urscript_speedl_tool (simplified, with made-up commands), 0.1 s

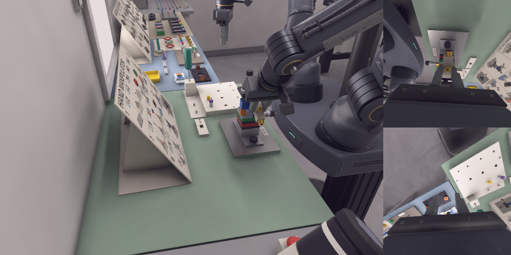R 116 346 1132, 0 100 0, -27 0 -96, 38. L 164 389 661, -6 86 51, -99 0 -12, 21. Base. Camera 1323, -2 56 83, 100 4 0

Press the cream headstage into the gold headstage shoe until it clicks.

right: speedl(in_tool([0.000, 0.000, 0.000, 0.00, 0.00, 0.00]), a=5)
right: rq_move(166)
left: speedl(in_tool([0.000, 0.000, 0.000, 0.00, 0.00, 0.00]), a=5)
left: rq_move(172)
set_base([0.000, 0.000, 0.00])
